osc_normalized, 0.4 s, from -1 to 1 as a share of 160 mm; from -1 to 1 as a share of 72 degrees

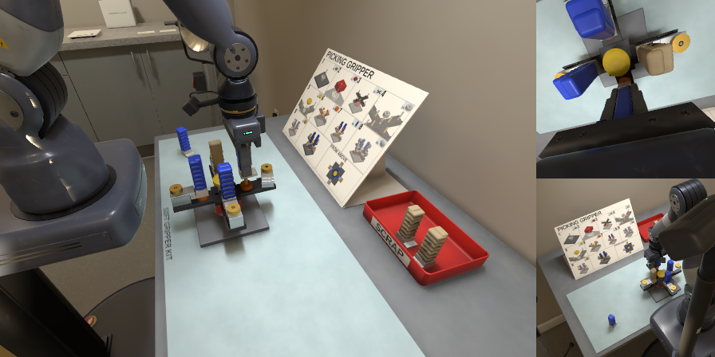R 384 -9 137, 1 0 -100, -2 100 0, 21. Base. Camera 293 -478 466, 23 76 -61, 95 -31 -3

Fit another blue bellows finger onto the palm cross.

[0.000, -0.002, -0.057, 0.000, 0.000, 0.000, 0.64, 0.000, 0.000, 0.000]
